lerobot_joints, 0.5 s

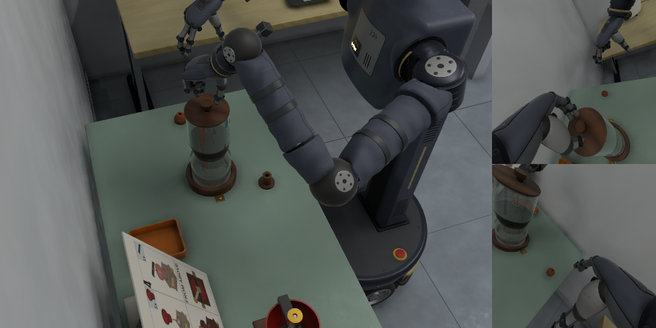R joints 83 71 -72 129 -110 73 -135, 471 -240 212, 0 0 -100, 97 26 0, 96, tips 15 -12 123, 24 106 124, 7 107 125, -10 40 66, -21 39 60. L joints 76 27 -46 100 76 -91 9, 532 47 298, 0 -2 -100, -57 82 -2, 34, tips 14 -23 124, 24 -71 125, 7 -72 126, -10 -41 65, -21 -39 59. Torso joints 620. Camera 725 893 1107, -20 -60 -77, -95 31 1
{"right_j1.pos": 83.0, "right_j2.pos": 70.8, "right_j3.pos": -72.1, "right_j4.pos": 129.0, "right_j5.pos": -110.1, "right_j6.pos": 73.0, "right_j7.pos": -135.3, "right_grip.pos": 100, "right_thumb_x.pos": 15.0, "right_thumb_y.pos": -11.9, "right_thumb_z.pos": 123.1, "right_index_x.pos": 23.5, "right_index_y.pos": 106.1, "right_index_z.pos": 124.2, "right_middle_x.pos": 6.6, "right_middle_y.pos": 106.7, "right_middle_z.pos": 125.2, "right_ring_x.pos": -10.1, "right_ring_y.pos": 40.1, "right_ring_z.pos": 65.7, "right_little_x.pos": -21.2, "right_little_y.pos": 39.3, "right_little_z.pos": 59.6, "left_j1.pos": 76.1, "left_j2.pos": 26.7, "left_j3.pos": -46.3, "left_j4.pos": 100.2, "left_j5.pos": 75.9, "left_j6.pos": -90.9, "left_j7.pos": 8.8, "left_grip.pos": 35, "left_thumb_x.pos": 14.3, "left_thumb_y.pos": -22.6, "left_thumb_z.pos": 124.3, "left_index_x.pos": 24.1, "left_index_y.pos": -70.8, "left_index_z.pos": 125.0, "left_middle_x.pos": 6.6, "left_middle_y.pos": -71.8, "left_middle_z.pos": 125.7, "left_ring_x.pos": -9.8, "left_ring_y.pos": -41.3, "left_ring_z.pos": 64.6, "left_little_x.pos": -21.2, "left_little_y.pos": -39.1, "left_little_z.pos": 59.3, "t1.pos": 619.7}

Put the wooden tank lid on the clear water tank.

{"right_j1.pos": 82.9, "right_j2.pos": 70.9, "right_j3.pos": -72.1, "right_j4.pos": 129.0, "right_j5.pos": -110.1, "right_j6.pos": 72.9, "right_j7.pos": -135.4, "right_grip.pos": 100, "right_thumb_x.pos": 15.1, "right_thumb_y.pos": -11.9, "right_thumb_z.pos": 123.2, "right_index_x.pos": 24.1, "right_index_y.pos": 106.2, "right_index_z.pos": 123.7, "right_middle_x.pos": 6.5, "right_middle_y.pos": 106.5, "right_middle_z.pos": 124.9, "right_ring_x.pos": -10.2, "right_ring_y.pos": 40.1, "right_ring_z.pos": 65.7, "right_little_x.pos": -21.6, "right_little_y.pos": 39.2, "right_little_z.pos": 59.1, "left_j1.pos": 75.8, "left_j2.pos": 37.3, "left_j3.pos": -38.4, "left_j4.pos": 112.4, "left_j5.pos": 85.7, "left_j6.pos": -97.4, "left_j7.pos": 12.5, "left_grip.pos": 81, "left_thumb_x.pos": 14.5, "left_thumb_y.pos": -0.1, "left_thumb_z.pos": 124.3, "left_index_x.pos": 24.1, "left_index_y.pos": -93.7, "left_index_z.pos": 125.1, "left_middle_x.pos": 6.7, "left_middle_y.pos": -93.3, "left_middle_z.pos": 125.5, "left_ring_x.pos": -9.8, "left_ring_y.pos": -40.1, "left_ring_z.pos": 66.1, "left_little_x.pos": -20.9, "left_little_y.pos": -39.2, "left_little_z.pos": 59.7, "t1.pos": 619.7}
